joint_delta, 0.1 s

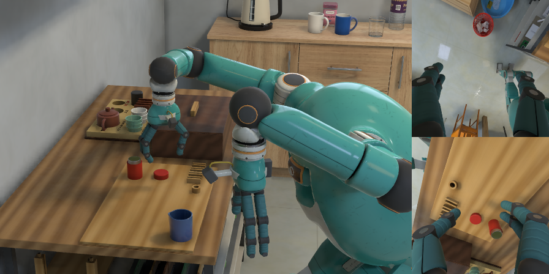R joints 119 67 -63 109 103 -101 59, 484 -154 125, 1 -1 -100, 98 21 1, 72, tips 0 -45 145, 12 44 147, -12 44 147. L joints 155 108 -94 97 -71 115 -67, 424 454 243, 0 0 -100, 0 -100 0, 126, tips 0 75 145, 12 -74 147, -12 -74 147. Torso joints 317. Base. Camera 720 1471 876, -19 -90 -39, -98 21 0

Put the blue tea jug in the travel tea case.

R532399484462491503566501t500500500i500500500m500501500 L501500501499500501500500 T499
